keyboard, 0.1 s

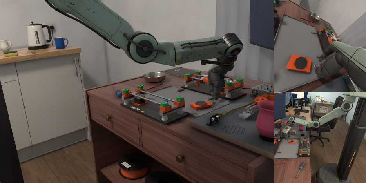R 320 361 1053, 0 100 0, 2 0 100, 14, tips 19 33 149, 20 79 150, 8 52 90, -13 49 80. Base. Camera 412, -2 30 96, 100 6 0

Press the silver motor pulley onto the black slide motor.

> f7 x1 thumb 0 1 0
